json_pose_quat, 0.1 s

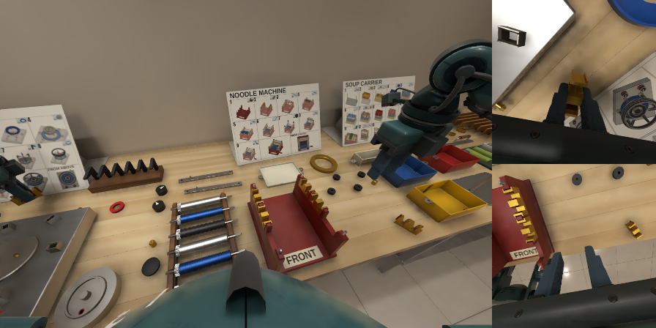R 378 -308 225, 0 0 -100, 25 -97 0, 32. L 427 680 73, -1 1 -100, 68 73 0, 19. Base. Head 0 42. Camera 113 0 487, 74 0 -67, 0 -100 0
{"right": {"position": [0.378, -0.308, 0.225], "rotation": [0.000, 0.992, 0.127, -0.002], "gripper": 0.032}, "left": {"position": [0.427, 0.680, 0.073], "rotation": [0.004, -0.366, -0.931, -0.002], "gripper": 0.019}, "base": [0.000, 0.000, 0.000], "head": [-0.001, 0.733]}

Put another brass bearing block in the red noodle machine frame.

{"left": {"position": [0.426, 0.670, 0.113], "rotation": [0.004, -0.399, -0.917, -0.002], "gripper": 0.000}}
